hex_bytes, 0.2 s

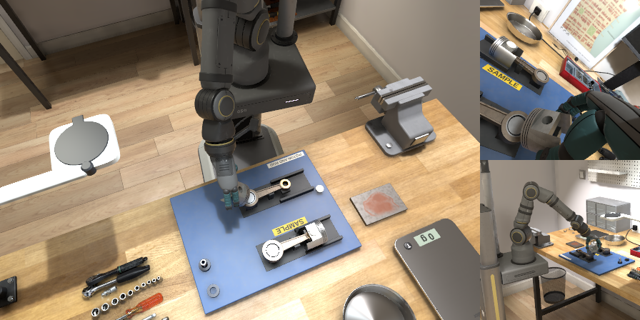R -37 661 306, 2 100 2, 8 1 -100, 50, tips 13 7 105, 20 69 105, 5 69 105. Base. Camera 766, -2 86 51, 100 3 0

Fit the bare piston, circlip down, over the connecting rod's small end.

9267B682D8159B276791B7ED80A80180080080080280F80B800800800
